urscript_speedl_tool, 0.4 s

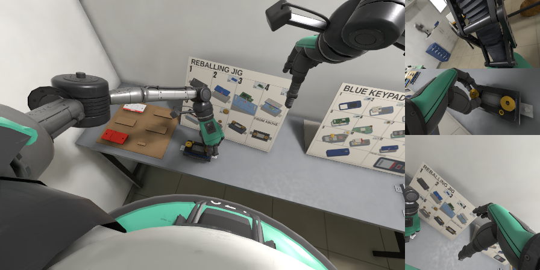R 202 273 310, 0 100 0, 25 0 97, 96, tips 15 -12 123, 21 106 124, 4 106 125, -13 107 122, -28 104 102. L 21 609 318, -1 100 0, -43 0 90, 26, tips 18 -27 124, 24 -69 125, 5 -67 125, -10 -43 57, -22 -41 51. Base. Camera 664, 0 85 53, 100 0 0

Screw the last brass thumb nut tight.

speedl(in_tool([0.000, 0.000, 0.000, 0.00, 0.00, 0.00]), a=5) # right
rq_move(0) # right
set_thumb([0.000, 0.000, 0.000]) # right
set_index([0.000, 0.000, 0.000]) # right
set_middle([0.000, 0.000, 0.000]) # right
set_ring([0.000, 0.000, 0.000]) # right
set_little([0.000, 0.000, 0.000]) # right
speedl(in_tool([0.000, 0.000, -0.019, 0.00, 0.00, -0.06]), a=5) # left
rq_move(164) # left
set_thumb([-0.003, -0.003, 0.000]) # left
set_index([-0.001, 0.003, 0.000]) # left
set_middle([0.001, -0.001, 0.000]) # left
set_ring([0.000, 0.002, 0.011]) # left
set_little([0.000, 0.001, 0.007]) # left
set_base([0.000, 0.000, 0.000])
